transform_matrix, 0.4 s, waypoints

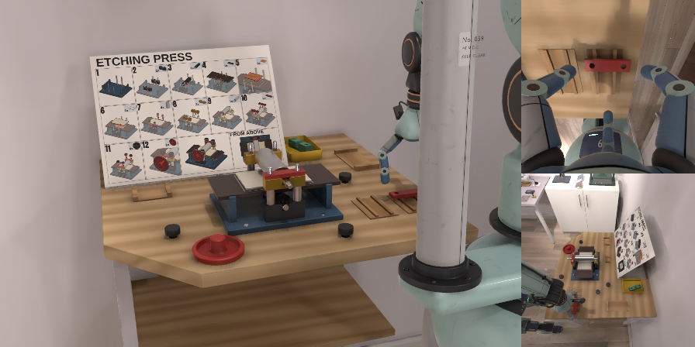R 356 -35 52, 0 0 -100, -53 -85 0, 102, tips 0 -59 147, 51 30 147, -51 29 147. Base. Camera -558 561 482, 89 -27 -36, -30 -95 -2
matrix: 0.848 -0.530 -0.001 0.356 -0.530 -0.848 0.004 -0.035 -0.003 -0.003 -1.000 0.052; gripper: 0.102; thumb: 0.000 -0.059 0.147; index: 0.051 0.030 0.147; middle: -0.051 0.029 0.147
base: 0.000 0.000 0.000

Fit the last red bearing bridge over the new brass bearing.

matrix: 0.836 -0.548 -0.003 0.356 -0.548 -0.836 -0.005 -0.034 0.000 0.006 -1.000 0.019; thumb: 0.000 -0.059 0.146; index: 0.052 0.030 0.147
